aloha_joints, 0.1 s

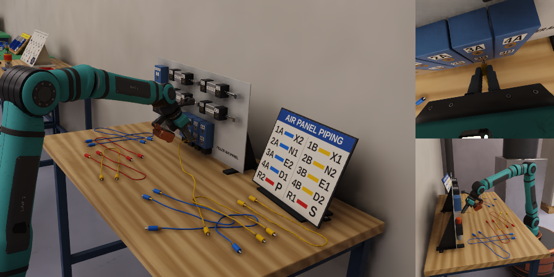R joints -34 9 96 -18 44 -149, 747 415 81, 55 12 -83, 22 -98 0, 13. Base. Camera 193 -1059 617, 38 87 -32, 92 -38 5
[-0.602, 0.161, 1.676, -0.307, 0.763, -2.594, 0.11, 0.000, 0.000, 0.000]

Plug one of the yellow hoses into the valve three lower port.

[-0.598, 0.170, 1.666, -0.304, 0.763, -2.600, 0.00, 0.000, 0.000, 0.000]
